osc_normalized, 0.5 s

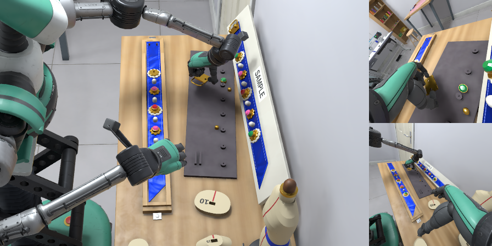R 392 -242 277, -21 37 -91, 80 60 6, 96, tips 15 -12 123, 21 106 124, 4 106 125, -13 107 122, -28 104 102. L 563 317 45, 0 0 -100, 75 -66 0, 25, tips 16 -19 106, 16 -75 108, 6 -44 70, -10 -41 62, -21 -39 57. Base. Camera 394 -1116 1305, 6 70 -71, 100 -6 2

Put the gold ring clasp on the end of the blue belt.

[0.000, 0.000, 0.000, 0.000, 0.000, 0.000, -1.00, 0.000, 0.000, 0.000, 0.000, 0.000, 0.000, 0.000, 0.000, 0.000, 0.000, 0.000, 0.000, 0.000, 0.000, 0.000, -0.114, 0.159, 0.209, -0.004, -0.007, -0.552, 0.79, 0.005, -0.024, -0.004, 0.007, 0.021, -0.011, 0.000, 0.000, -0.008, -0.003, -0.003, -0.009, -0.001, -0.003, -0.007, 0.000, 0.000, 0.000]
